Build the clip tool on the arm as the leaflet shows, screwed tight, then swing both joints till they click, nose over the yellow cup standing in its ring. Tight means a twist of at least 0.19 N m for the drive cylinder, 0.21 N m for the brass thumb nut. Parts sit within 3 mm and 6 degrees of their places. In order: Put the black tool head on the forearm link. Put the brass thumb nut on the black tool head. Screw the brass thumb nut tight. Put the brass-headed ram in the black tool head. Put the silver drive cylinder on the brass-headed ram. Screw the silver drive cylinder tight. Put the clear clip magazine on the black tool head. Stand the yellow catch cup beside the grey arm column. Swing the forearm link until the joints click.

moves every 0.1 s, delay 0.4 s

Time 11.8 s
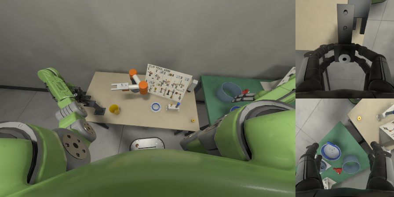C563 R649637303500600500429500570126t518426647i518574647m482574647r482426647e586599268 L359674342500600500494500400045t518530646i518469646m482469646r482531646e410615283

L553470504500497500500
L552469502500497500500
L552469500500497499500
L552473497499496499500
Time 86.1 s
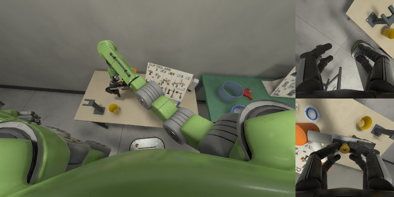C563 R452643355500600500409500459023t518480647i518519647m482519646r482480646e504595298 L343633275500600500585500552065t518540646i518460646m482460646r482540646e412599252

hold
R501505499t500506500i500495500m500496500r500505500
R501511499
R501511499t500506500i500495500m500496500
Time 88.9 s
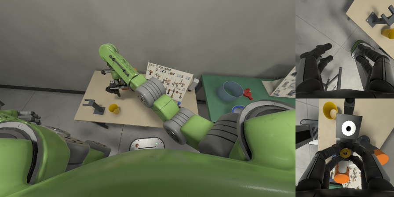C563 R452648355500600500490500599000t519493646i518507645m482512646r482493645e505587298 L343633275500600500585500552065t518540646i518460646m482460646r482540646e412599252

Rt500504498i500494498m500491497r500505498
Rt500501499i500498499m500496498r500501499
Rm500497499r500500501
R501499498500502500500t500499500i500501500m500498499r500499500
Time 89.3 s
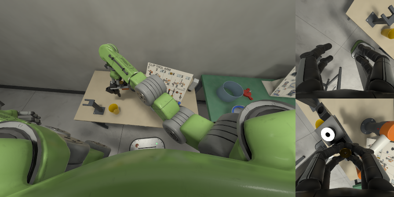C563 R452648355500600500551500586000t518493646i518506645m482511646r482494645e505583298 L343633275500600500585500552065t518540646i518460646m482460646r482540646e412599252

R501499498500512500500i500501501m500498500r500499501
R501499499500523501500r500499500
R501499499500529501500t500503500i500500501m500495499r500499501
R501499498500529500500i500502501m500495499
R501499498500519500500t500503500i500505502m500496499r500495502
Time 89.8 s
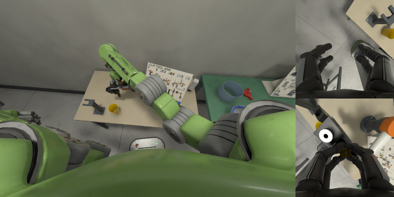C563 R452648355500600500554500584000t519494645i518505644m482511646r482494645e505582298 L343633275500600500585500552065t518540646i518460646m482460646r482540646e412599252

Ri500507502m500497499r500493502
hold
Rt499501499m500498499
R502500498500502500500
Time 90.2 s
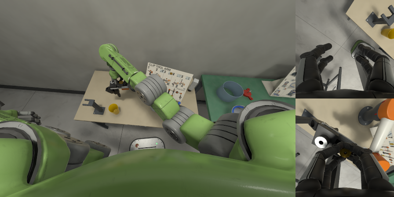C563 R452648355500600499581501559000t519493646i518502644m482512646r482497644e505582298 L343633275500600500585500552065t518540646i518460646m482460646r482540646e412599252

R502500498500510500500t499500500m500499500
R502499498500519500500
R502499498500524500500
R502500498500524500500t500501500
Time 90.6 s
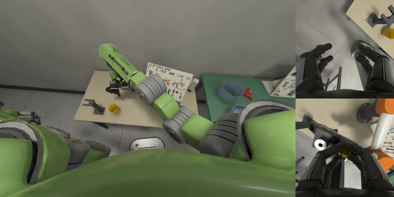C563 R452648355500600500584501554000t519494646i518504644m482512646r482496644e505582297 L343633275500600500585500552065t518540646i518460646m482460646r482540646e412599252

R502500498500516500500
hold
hold
Rt500501500i500505502m500499500r500495502
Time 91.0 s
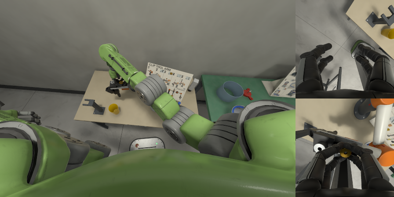C563 R452648355500600500594501535000t518492647i518503644m482513647r482496644e505582297 L343633275500600500585500552065t518540646i518460646m482460646r482540646e412599252

Rt500501500i500502501r500498501
Rt500499500i500501500m500501500r500499500
Rt500498500i500502500m500502500r500498500
Rt500497500i500503500m500503500r500497500
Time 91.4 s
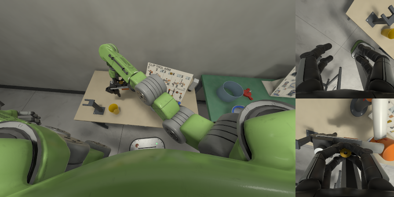C563 R452648355499600500597501523000t518492646i518502644m482513646r482497644e505582298 L343633275500600500585500552065t518540646i518460646m482460646r482540646e412599252

R502499498t500496500i500504500m500504500r500496500
Rt500492501i500510501m500507501r500491501
Rt500486501i500519503m500512501r500483503
Rt500485501i500523503m500513501r500479503
Rt500486501i500526504m500513501r500477504
Rt500495500i500513502m500506500r500493501
R501499498t500499501i500500501m500499500r500501500
R501498499t500503501m500496500r500504500
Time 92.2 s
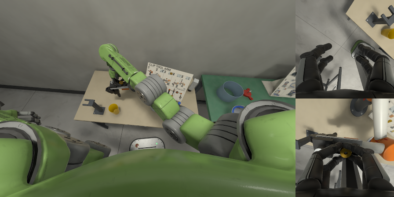C563 R452648355499600499597501522010t519483646i518509644m482519646r482489645e505582297 L343633275500600500585500552065t518540646i518460646m482460646r482540646e412599252

R501494499i500495500m500495500
R501490499500497500500i500496500m500495500r500502500
R501489499500485500500i500498500m500498500
R502491499501471500500t500507497i500489496m500491497r500510497
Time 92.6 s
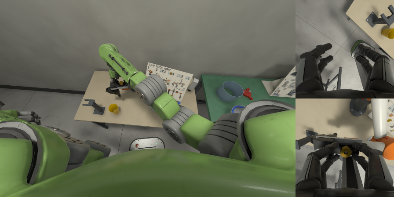C563 R452648355499600499598501521031t519478646i518525647m482526646r482478646e504582298 L343633275500600500585500552065t518540646i518460646m482460646r482540646e412599252

R502495498501460500500t500501500i500499500m500498500r500501500
R502498498500453500500t500499500
R501499499500449500500
R501500499500449500500
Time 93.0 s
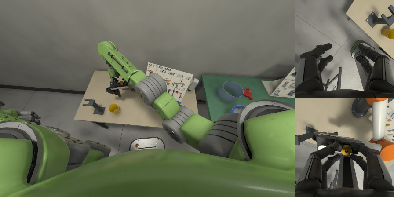C563 R452644355500600500594500535024t519480647i518521647m482522646r482480646e505581298 L343633275500600500585500552065t518540646i518460646m482460646r482540646e412599252

R501500499500449500500
R502499499500450500500r500499500
R502498499500454501500
R502499498500463500500
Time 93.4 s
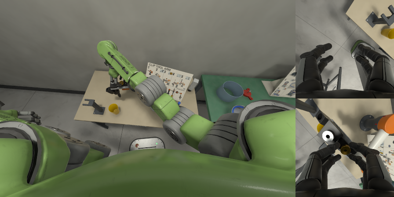C563 R452643355500600500550500587022t519481646i518519647m482519646r482482646e505583298 L343633275500600500585500552065t518540646i518460646m482460646r482540646e412599252

R501499498500478500500
R501499499
hold
hold
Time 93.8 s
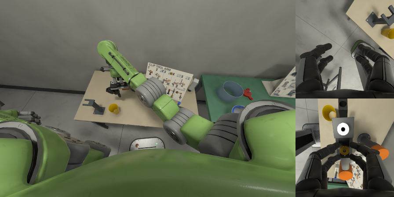C563 R452644355500600500483500599023t519481646i518520647m482519646r482481646e505587298 L343633275500600500585500552065t518540646i518460646m482460646r482540646e412599252

R504499498t500502500i500497500m500498500r500502500
R505499498t500504500i500495500m500496500r500504500
Rt500504500i500494500m500496500r500504500
R503500499t500504500i500494500m500495500r500504500
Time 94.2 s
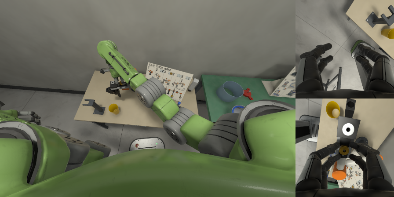C563 R452644355500600500471500596023t519481646i518520647m482519646r482481646e504587298 L343633275500600500585500552065t518540646i518460646m482460646r482540646e412599252

R502506499t500504500i500494500m500495500r500504500
R502512499t500504500m500495500r500504500
R501511499t500504500m500496500r500504500
R501507498t500501499i500495498m500497499r500503499
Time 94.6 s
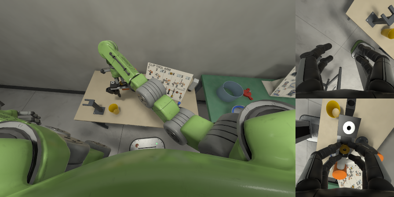C563 R453643355500600500471500596014t519484646i518515647m482516646r482484646e505588298 L343633275500600500585500552065t518540646i518460646m482460646r482540646e412599252

R502503498t500506497i500488494m500490495r500510495
Rt500509496i500483492m500485493r500515493
Rt500510495i500482491m500484492r500516492
R501499499500502500500t500512494i500479489m500481490r500520490
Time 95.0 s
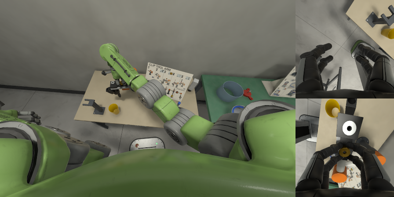C563 R453648355500600500471500596006t519489646i518511647m482511647r482488646e505589298 L343633275500600500585500552065t518540646i518460646m482460646r482540646e412599252

R501499499500514500500t499512494i500480489m500480490r500521490
R501499499500528500500i500480488m500480489r500521489
R501499498500540500500t499505498i500488494m500487494r500514494
R501498498500545500500t500506497i500487494
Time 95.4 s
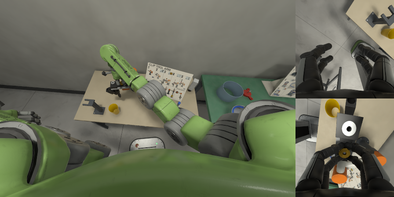C563 R453648355500600500471500596000t519492644i518506645m482508645r482490645e505590297 L343633275500600500585500552065t518540646i518460646m482460646r482540646e412599252

R501498499500543500500t500506498i500489495m500490496r500510496
R501498499501536500500t500507497i500490495m500488495r500509496
R502498498501522500500t499509497m500485494
R502499498i500492495m500485493r500506496
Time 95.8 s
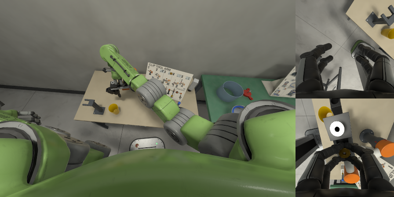C563 R453648355500600499515501599000t519493644i518503643m482505643r482495643e505588297 L343633275500600500585500552065t518540646i518460646m482460646r482540646e412599252

R502499498500502500500t500509496i500494496m500486494r500504497
Rt500508497i500496497m500488495r500502498
Rt500507498i500497498m500489496r500501499
Rt499503499i500503500m500495498r500496500
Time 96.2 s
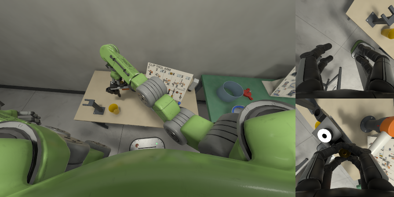C563 R453648355500600500554500584000t519491645i518498643m482508645r482500642e506585297 L343633275500600500585500552065t518540646i518460646m482460646r482540646e412599252

Rt499495501i500513503m500504501r500487503
Rt499489502i500521504m500511502r500480504
Rt500488502i500523504m500512502r500478504
Rt500487503i500526505m500513503r500475505
Rt500489502i500527505m500512502r500474505
Ri500524504m500510502r500484503
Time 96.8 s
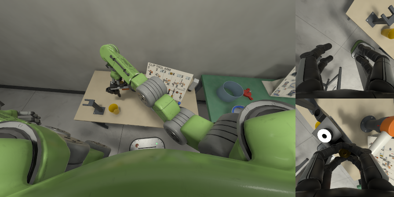C563 R453648355500600500554501584000t519491644i518499642m482509644r482500642e506584297 L343633275500600500585500552065t518540646i518460646m482460646r482540646e412599252

Ri500505501r500499501
Rt500495501i500495499m500509502r500506499
R501501499i500491499m500510502r500506499
Rm500510503
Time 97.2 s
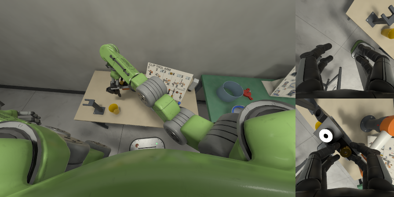C562 R453648355500600500554500584028t518480646i518524647m482518645r482476647e506584297 L343633275500600500585500552065t518540646i518460646m482460646r482540646e412599252

Rt501497501m500510503r500502500
R501500499t501493501i500503500m500515503r500497500
R501495499t501492501i500503500m500516503
R501488500m500517503
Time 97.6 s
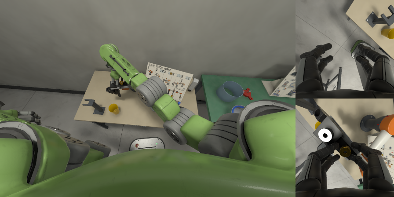C563 R453648355500600500555500584028t518478646i518522647m482518645r482479646e505584298 L343633276500600500585500552065t518540646i518460646m482460646r482540646e412599252

R500480500t500494501m500504500
R503476503t500499500m500494499
R516481517500498500500t500504499m500491498
R532491533500496500500t500505499m500493499
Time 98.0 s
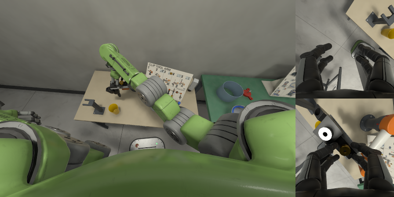C563 R453647355500600500555500584033t519474647i518523646m482530648r482477646e505584297 L343633276500600500585500552065t518540646i518460646m482460646r482540646e412599252

R541498544500495500500
R543503548500496500500
R545507546500496500500
R546511541501495500500
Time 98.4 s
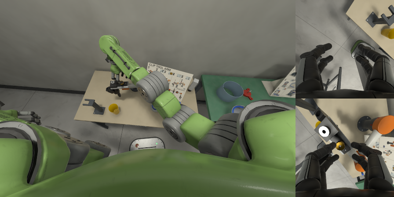C562 R457639360500600500553500585035t519473647i518524646m482526647r482476646e507579300 L343633275500600500585500552065t518540646i518460646m482460646r482540646e412599252

R549517533501495500500
R552524525501495500500
R552531515501495501500
R552537507501495500500
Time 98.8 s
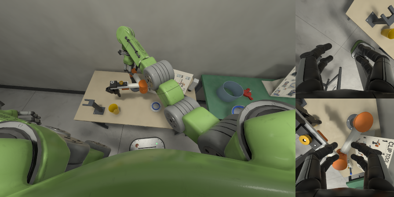C563 R475641379500600499548501588032t519475646i518524646m482524647r482476646e512577311 L343633275500600500585500552065t518540646i518460646m482460646r482540646e412599252

R551541500501496500500
R548542495501496500500
R546543490501496500500
R545543487501496500500
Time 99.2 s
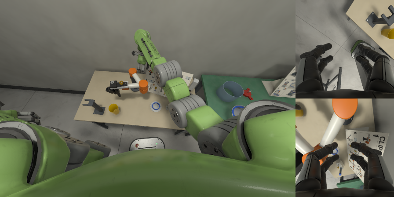C563 R496652389500600499541501591032t519475646i518524646m482524647r482476646e522582318 L343633275500600500585500552065t518540646i518460646m482460646r482540646e412599252

R545543483501495500500
R544542478500494500500
R539537468500492500500
R535531459501491500500
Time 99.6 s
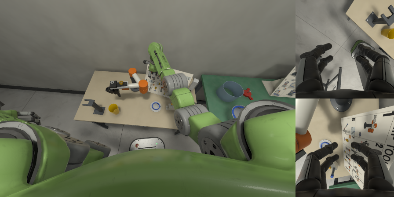C563 R515670388499600500535501593032t519475646i518524646m482524647r482476646e533596314 L343633275500600500585500552065t518540646i518460646m482460646r482540646e411599252

R534522451500491499500
R536513448500492499500
R538506448500493500500
R539503449499494500500
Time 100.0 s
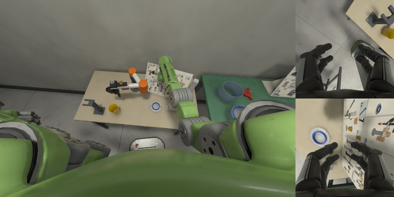C563 R532687377499600500526500597032t519475646i518524646m482524647r482476646e542610304 L343633275500600500585500552065t518540646i518460646m482460646r482540646e411599252

R536500455499495500500
R532500461499496500500
R525500469499496499500
R518500477
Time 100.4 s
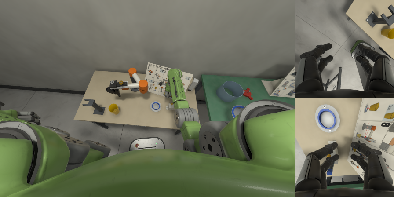C562 R547692356499600501515499599032t519475646i518524646m482524647r482476646e549621282 L343633275500600500585500552065t518540646i518460646m482460646r482540646e411599252

R510500487
hold
hold
hold
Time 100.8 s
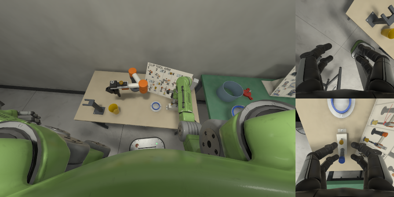C562 R559692341499600501508499600032t519475646i518524646m482524647r482476646e551623266 L343633276500600500585500552065t518540646i518460646m482460646r482540646e411599253

hold
hold
hold
hold
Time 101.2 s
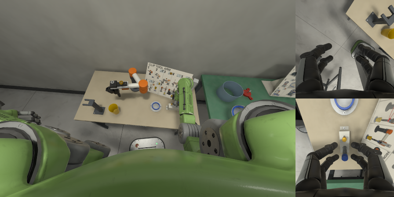C562 R561692339500600500508500600032t519475646i518524646m482524647r482476646e552624263 L343633276500600500585500552065t518540646i518460646m482460646r482540646e411599253

hold
R501500500
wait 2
R501500499
hold
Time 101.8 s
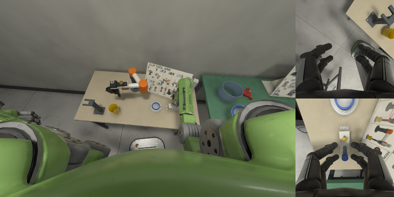C562 R561692339500600500508500600032t519475646i518524646m482524647r482476646e551624263 L343633276500600500585500552065t518540646i518460646m482460646r482540646e411599252

R502502499e500495501
R502506499
R502510499
R502515498
R502516499
R501518499
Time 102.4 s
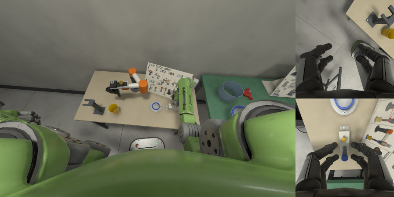C563 R561693339500600500508500600032t519475646i518524646m482524647r482476646e552623263 L343634276500600500585500552065t518540646i518460646m482460646r482540646e411599252

R501517499
R501515498
R501512499
R501509499
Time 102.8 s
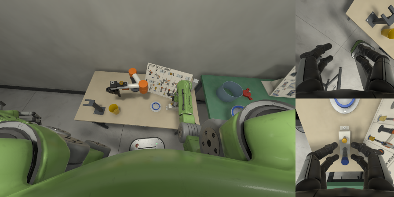C562 R561699339500600500508500600032t519475646i518524646m482524647r482476646e552625264 L343634276500600500585500552065t518540646i518460646m482460646r482540646e411600252

R501506499
hold
hold
hold
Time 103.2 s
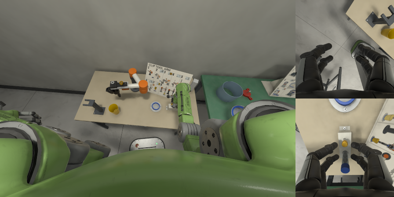C563 R561706339500600500508500600032t519475646i518524646m482524647r482476646e552627264 L343634276500600500585500552065t518540646i518460646m482460646r482540646e411600252

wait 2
Rt500504500i500495500m500495500r500505500
hold
Rt500504500m500495500
Rt500504500i500495500m500495500r500505500
Rt500504500i500495500m500495500r500504500
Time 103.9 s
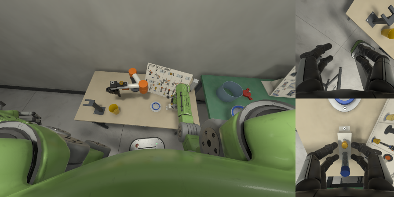C562 R561708339500600500508500600032t519475646i518524646m482524647r482476646e552627265 L343634276500600500585500552065t518540646i518460646m482460646r482540646e411600252

Rt500504500i500495500m500495500r500505500
Rt500504500i500495500m500495500r500505500
Rt500504500i500495500m500495500r500505500
Rt499500500i500499500m500495500r500505500
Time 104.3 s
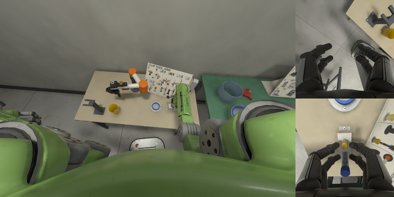C563 R561708339500600500508500600022t519480646i518518646m482519647r482481646e552627265 L343634276500600500585500552065t518540646i518460646m482460646r482540646e411600252

Rt500499500m500495500r500505500
Ri500500499m500495500r500505500
Rm500495500r500505500
Rm500495500r500505500
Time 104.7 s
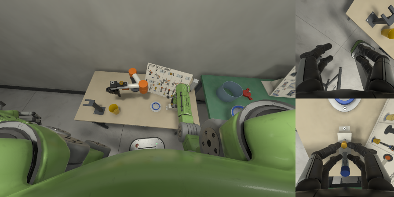C563 R561708339500600500508500600013t519484647i518514647m482513647r482487646e552627265 L343634276500600500585500552065t518540646i518460646m482460646r482540646e411600252

Rt500505499i500493498m500495498r500505498
Rt500510497i500487495m500489494r500511494
Rt500513495i500482493m500484491r500516491
R501497500
